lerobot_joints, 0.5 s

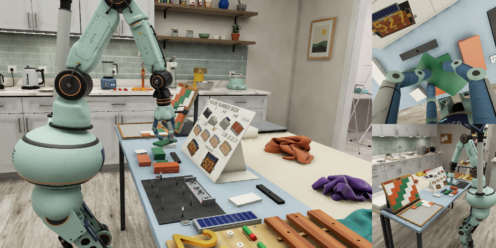R joints 19 16 136 27 17 108, 336 -98 915, 14 5 -99, -88 -45 -15, 33, tips 0 -14 142, 28 9 146, -28 9 146. Torso joints 290. Base. Camera -75 -1190 1232, 41 89 -21, 91 -41 3
{"j1.pos": 19.4, "j2.pos": 15.5, "j3.pos": 135.8, "j4.pos": 27.1, "j5.pos": 17.4, "j6.pos": 108.3, "grip.pos": 23, "thumb_x.pos": 0.0, "thumb_y.pos": -14.1, "thumb_z.pos": 141.7, "index_x.pos": 28.3, "index_y.pos": 8.9, "index_z.pos": 146.1, "middle_x.pos": -27.7, "middle_y.pos": 8.7, "middle_z.pos": 146.1, "t1.pos": 290.0, "forward.pos": 0.0, "left.pos": 0.0, "turn_left.pos": 0.0}

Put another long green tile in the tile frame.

{"j1.pos": -5.1, "j2.pos": 15.8, "j3.pos": 134.2, "j4.pos": 14.2, "j5.pos": 16.7, "j6.pos": 130.2, "grip.pos": 12, "thumb_x.pos": 0.0, "thumb_y.pos": -13.4, "thumb_z.pos": 141.4, "index_x.pos": 10.3, "index_y.pos": 5.7, "index_z.pos": 139.8, "middle_x.pos": -8.8, "middle_y.pos": 5.2, "middle_z.pos": 139.0, "t1.pos": 290.1, "forward.pos": 0.0, "left.pos": -0.2, "turn_left.pos": 0.0}
